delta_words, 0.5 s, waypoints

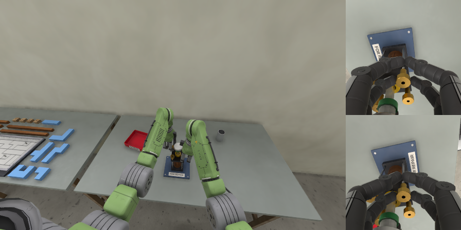R 75 661 400, -11 99 3, -28 0 -96, 0, tips 18 -9 143, 18 6 142, -18 18 146, -18 -18 146. L -14 663 477, 11 99 -3, 28 0 96, 0, tips 18 9 144, 18 -6 142, -18 -18 146, -18 18 146. Base. Camera 844, 0 64 76, 100 0 0

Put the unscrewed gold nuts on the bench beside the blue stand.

R right 36 up 2 near 25 cw 1t500501500i500499500m500488496r500512496 L left 41 up 3 near 11 tipaway 0t500499500i500501500m500512496r500488496 B500500500
